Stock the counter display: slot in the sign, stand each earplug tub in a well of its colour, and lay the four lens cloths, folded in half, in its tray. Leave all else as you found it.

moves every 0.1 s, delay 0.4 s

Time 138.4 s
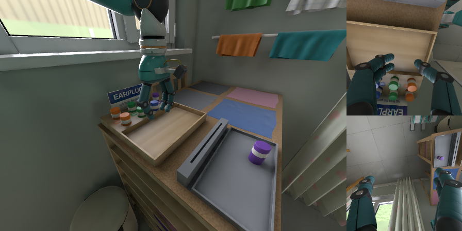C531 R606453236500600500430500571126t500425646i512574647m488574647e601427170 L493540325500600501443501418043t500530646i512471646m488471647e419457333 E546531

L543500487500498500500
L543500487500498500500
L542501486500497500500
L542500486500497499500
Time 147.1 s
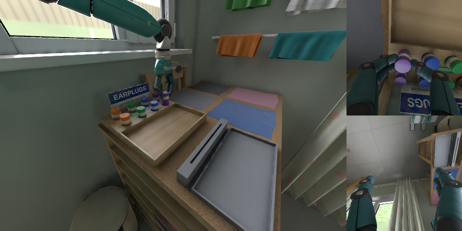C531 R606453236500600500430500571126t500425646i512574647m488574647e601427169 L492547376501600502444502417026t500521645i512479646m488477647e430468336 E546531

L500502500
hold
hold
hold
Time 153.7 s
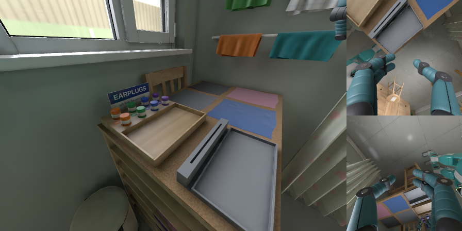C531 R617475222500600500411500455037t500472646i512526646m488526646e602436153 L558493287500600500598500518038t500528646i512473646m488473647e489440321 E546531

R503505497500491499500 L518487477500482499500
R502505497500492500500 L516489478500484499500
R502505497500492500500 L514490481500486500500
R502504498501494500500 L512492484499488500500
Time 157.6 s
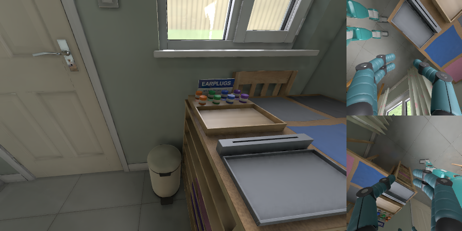C531 R620483221500600500429500429037t500472646i512526646m488526646e603440151 L576483266500600500570499571038t500528646i512473646m488473647e509434300 E546531

B503491512
B506484521
B508477529
B510472536
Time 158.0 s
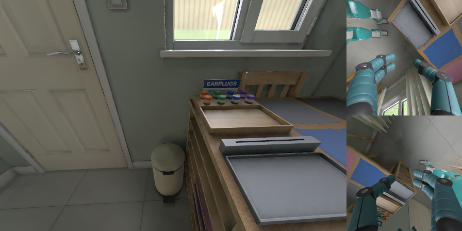C531 R622480218500600500429500429037t500472646i512526646m488526646e604437148 L578480263500600500571499571038t500528646i512473646m488473647e510431297 E546531

B511470540
B512468543
B512467544
B512467544
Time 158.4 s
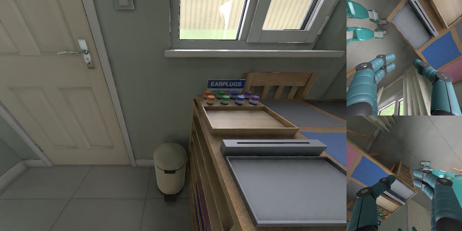C531 R617478215500600500429500429037t500472646i512526646m488526646e600436145 L573479260501600500570499571038t500528646i512473646m488473647e506429293 E546531

B512469542
B511472537
B509476531
B507481525
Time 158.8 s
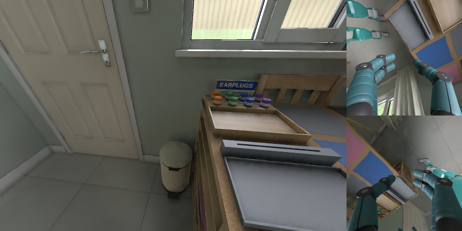C531 R617481218500600500428500430037t500472646i512526646m488526646e602439149 L574482263501600500571499570038t500528646i512473646m488473647e507433297 E546531

B504487518
B502494509
hold
B500500500
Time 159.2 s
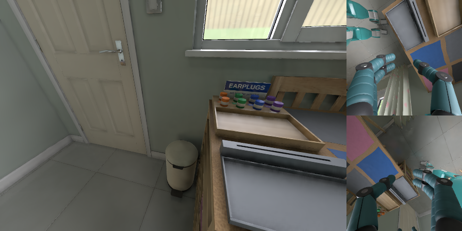C531 R621481219500600500430500429037t500472646i512526646m488526646e603438148 L576482263500600500570500571038t500528646i512473646m488473647e508432297 E546531

B500498502
B501497504
B501496505
B502495506
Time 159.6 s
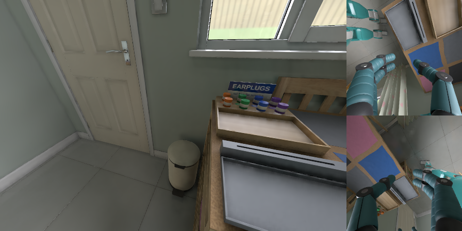C532 R618481217500600500428500431037t500472646i512526646m488526646e599439147 L575482263500600500572500569038t500528646i512473646m488473647e508432298 E546531

B502495507
B502494508
B502493508
B502493509
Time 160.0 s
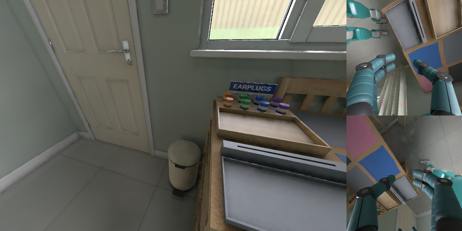C532 R618481217500600500428500431037t500472646i512526646m488526646e599439147 L575482263500600500572499570038t500528646i512473646m488473647e508432298 E546531

B503492510
B503492511
B503491512
B503491512
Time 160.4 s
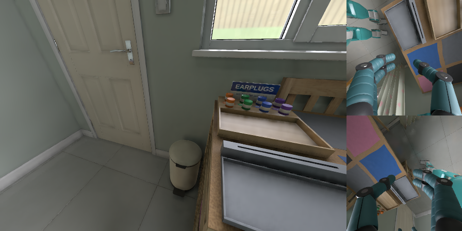C532 R618481217500600500428500431037t500472646i512526646m488526646e600439147 L575482263500600500572499570038t500528646i512473646m488473647e508432298 E546531

B503491512
B503490513
B503490513
B504490513
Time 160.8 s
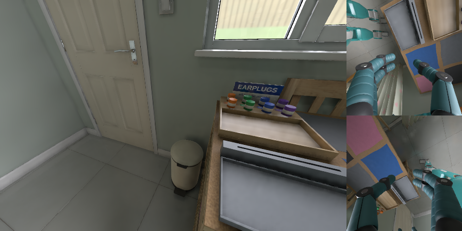C532 R616481215500600500427500431037t500472646i512526646m488526646e597439145 L573482261500600500572500569038t500528646i512473646m488473647e506432296 E546531

B504490513
B503490513
B503490513
B503490513
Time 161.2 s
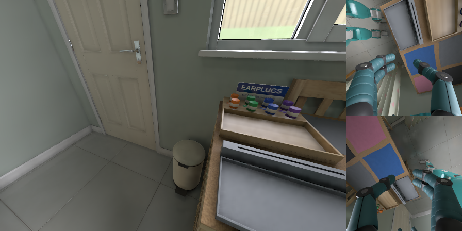C532 R620478217500600500429500430037t500472646i512526646m488526646e602435147 L576478262500600500571499571038t500528646i512473646m488473647e509429296 E546531

B503491512
B503491512
B503492511
B503492511
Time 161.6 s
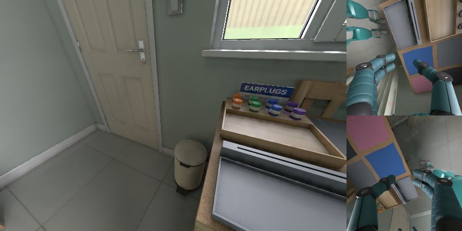C532 R616482217500600500427500432037t500472646i512526646m488526646e596439147 L574482263500600500573499569038t500528646i512473646m488473647e507433299 E546531

B503492510
B503493509
B502494508
B502495507
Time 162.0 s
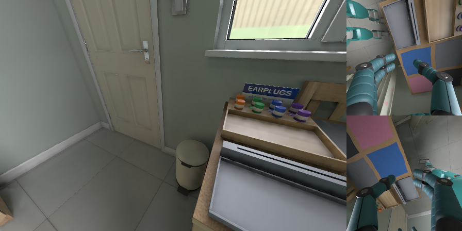C532 R620481215500600500428500430037t500472646i512526646m488526646e602438146 L577481261500600500571499570038t500528646i512473646m488473647e510432295 E546531

B501495506
B501496505
B501497505
B501498503
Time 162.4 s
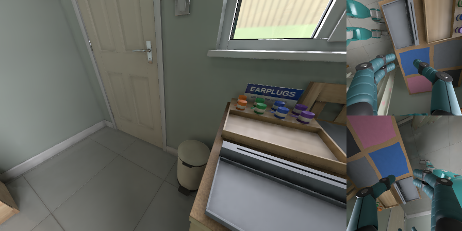C531 R617484214500600500428500431037t500472646i512526646m488526646e599441145 L574484260500600500572499570038t500528646i512473646m488473647e507435294 E546531

B501498502
hold
hold
hold
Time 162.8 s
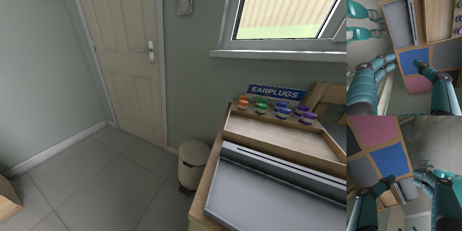C531 R617484214500600500428500430037t500472646i512526646m488526646e599441145 L574484260500600500571499570038t500528646i512473646m488473647e507435295 E546531

hold
hold
hold
hold
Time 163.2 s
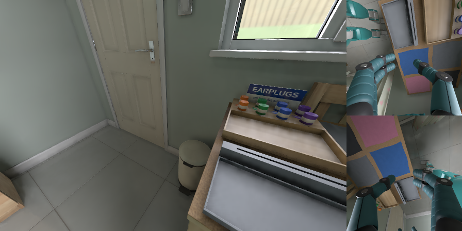C531 R617484214500600500428500431037t500472646i512526646m488526646e599441144 L574484260500600500572499570038t500528646i512473646m488473647e507435295 E546531

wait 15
B500496504
B501490512
B502482520
B503476526
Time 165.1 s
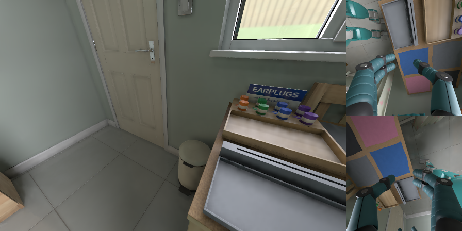C531 R617484214500600500428500431037t500472646i512526646m488526646e599441144 L574484260500600500572499570038t500528646i512473646m488473647e507435294 E546531

B504472531
B504469535
B504468536
B504469535
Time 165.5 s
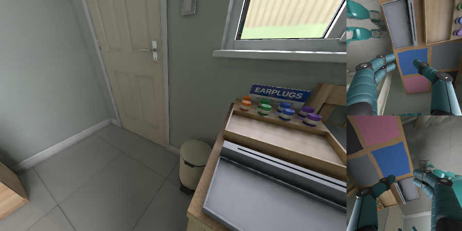C531 R618480216500600500429500430037t500472646i512526646m488526646e601437146 L575480261501600500571499570038t500528646i512473646m488473647e508431295 E546531

B504471532
B503476528
B502481522
B502488514
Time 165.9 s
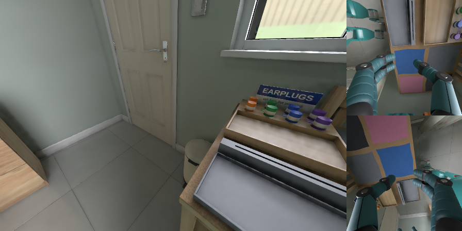C532 R618478219500600500429500430037t500472646i512526646m488526646e600435148 L574478264500600500571499571038t500528646i512473646m488473647e507429297 E546531

B501495506
hold
hold
hold
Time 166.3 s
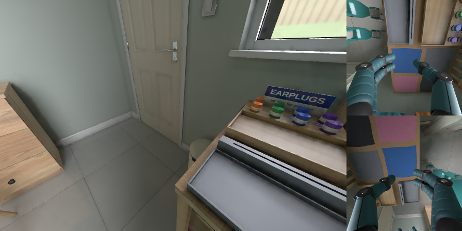C531 R617482217500600500429500430037t500472646i512526646m488526646e600440148 L574483262500600500571500570038t500528646i512473646m488473647e506433296 E546531

hold
hold
hold
hold
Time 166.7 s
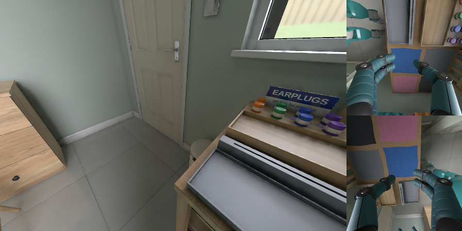C531 R617482217500600500429500430037t500472646i512526646m488526646e599440147 L574482262500600500571499570038t500528646i512473646m488473647e507433297 E546531

E499500
E486497
E461492
E427486
E396480
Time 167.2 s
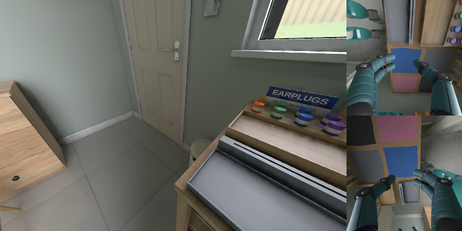C531 R617482217500600500429500430037t500472646i512526646m488526646e599440147 L574482262500600500571499570038t500528646i512473646m488473647e507433297 E546531

E372475
E359473
E358472
E370475
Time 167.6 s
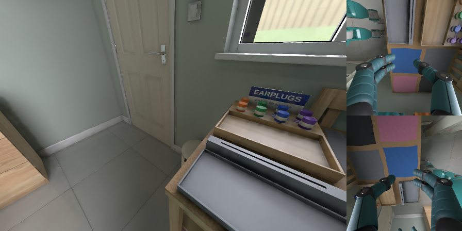C530 R618483228500600500435500424037t500472646i512526646m488526646e606440156 L570483269500600500565499576038t500528646i512473646m488473647e500434297 E538530

E394479
E427486
hold
hold
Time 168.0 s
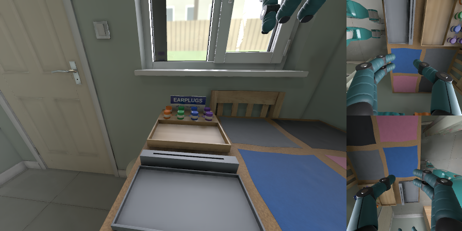C524 R597482293500600500486500401037t500472646i512526646m488526646e626440227 L535482302500600501513499599038t500528646i512473646m488473647e461433288 E504523

hold
hold
hold
hold
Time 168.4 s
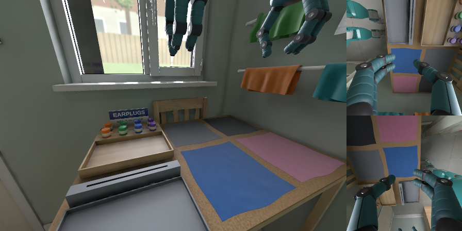C519 R564485327500600500529500404037t500472646i512526646m488526646e617442279 L504485310500600501471499596038t500528646i512473646m488473647e442436266 E482519

hold
R500503501 L500503501
R499510502499500500500e500513507 L499510502499500500500e496510507
R499519502498500499500e501526512 L499519502498500499500e492519514
R500526502498500499500e502535514 L499526502e489527518
R500524501e504534509 L500523501500500500500e490526515
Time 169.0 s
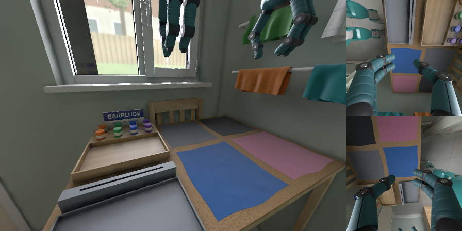C519 R560485329500600500532500405037t500472646i512526646m488526646e616442283 L501486310500600501468499595038t500528646i512473646m488473647e441436264 E481519

R501522499e504530506 L501521499e493524513
R501520498e503529506 L501520498e494524512
R500516499e502526505 L500517499e495522510
R500516500e501525505 L500516500e496521508
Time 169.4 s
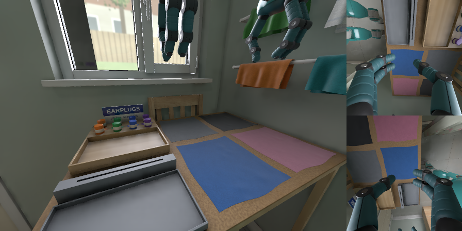C519 R560489327501600497532497405037t500472646i512526646m488526646e616447284 L500490308501600498468502595038t500528646i512473646m488473647e437439267 E481519

R500517500e501525504 L500517499e497522508
R501519499e501526503 L500518499e497523507
R500518499501500501500e501528503 L500519499e497525507
R500518499e501528504 L500518499501500501500e498524506
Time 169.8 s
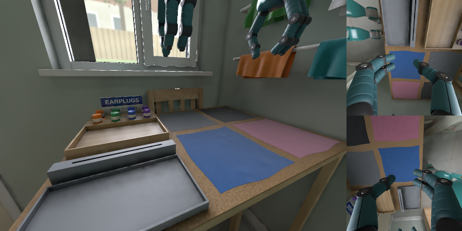C519 R560484329501600498531498405037t500472646i512526646m488526646e616445288 L500484310501600498469502595038t500528646i512473646m488473647e433435276 E481519

R501517499e500524503 L500517500e499521505
R501518500e500524503 L501518500e499522505
R500517500e500525504 L501517499e499522505
R500512499500500500500e499523504 L500511499501500500500e499518503
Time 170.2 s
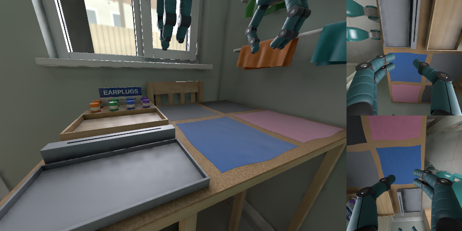C518 R559485332500600499533499406037t500472646i512526646m488526646e617450294 L499485312501600499467501594038t500528646i512473646m488473647e432438280 E481519

R500506499501500500500e499518504 L500505500e501511502
R500501499
hold
hold
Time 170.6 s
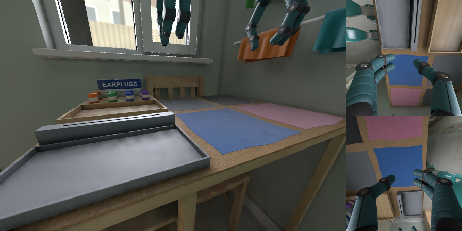C519 R561481334500600499533499406037t500472646i512526646m488526646e619451298 L502482314500600499467501594038t500528646i512473646m488473647e434438283 E481519

hold
R500502501
R501505502 L503505502
R501509503 L506510504
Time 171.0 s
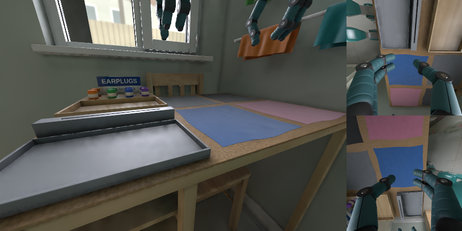C519 R562475335500600500531500405037t500472646i512526646m488526646e619448299 L502476316500600501469499595038t500528646i512473646m488473647e434434288 E481519

R502515504 L510515506
R502519505 L513519508
R503523506 L515523509
R503525507 L517525510
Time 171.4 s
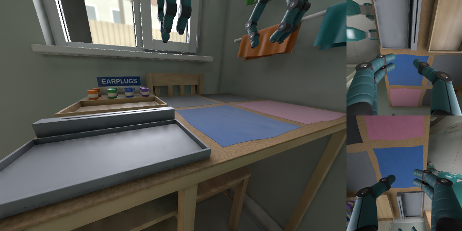C519 R562477335500600500531500405037t500472646i512526646m488526646e619448299 L503477317500600500469500595038t500528646i512473646m488473647e434434288 E481519

R503526507 L518526511
R503527507 L517526512
R503527507 L517526511
R503526507 L518526511
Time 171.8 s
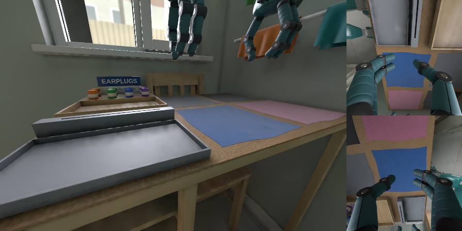C519 R563486338500600500531500405037t500472646i512526646m488526646e621449297 L509486320500600500469500595038t500528646i512473646m488473647e439438290 E481519

R503526507 L518526511
R502526507 L517526511500500500500
R502527505 L513527508
R501527504 L509527506
